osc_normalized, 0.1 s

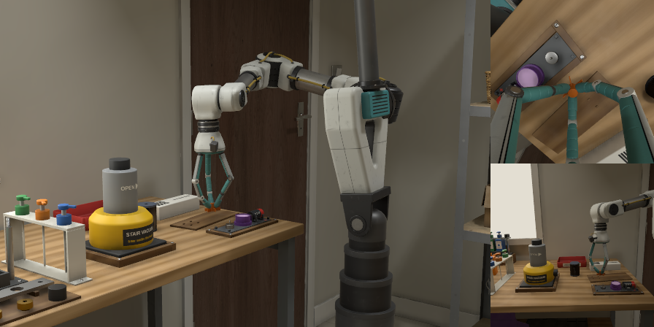R 403 150 70, -5 0 -100, 97 24 -5, 10, tips 0 -10 198, 10 6 199, -10 6 199. Camera -714 1764 507, 52 -84 -16, -85 -53 0

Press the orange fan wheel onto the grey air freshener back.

[-0.077, 0.008, -0.018, 0.001, -0.013, -0.014, 0.83, 0.000, 0.000, 0.000, 0.000, 0.000, 0.000, 0.000, 0.000, 0.000]
